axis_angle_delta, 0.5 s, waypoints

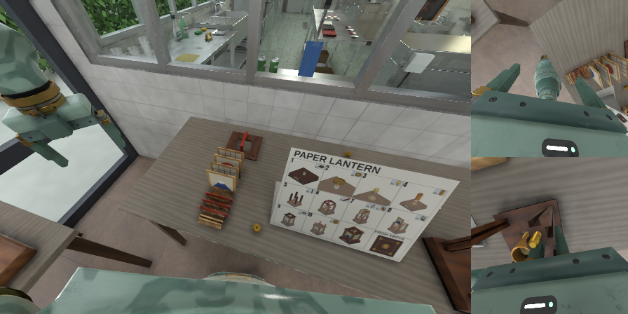R 232 -783 928, 16 -2 -99, -17 -98 -1, 19. L 349 364 1137, 0 0 -100, 57 -82 0, 110. Base. Camera 128 6 1412, 64 5 -77, 8 -100 0

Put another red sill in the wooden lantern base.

right position: 0.5 1.5 10.8; rotation: -0.17 0.00 0.99 1.0
left position: 0.0 0.0 0.0
base: 0.0 0.0 0.0
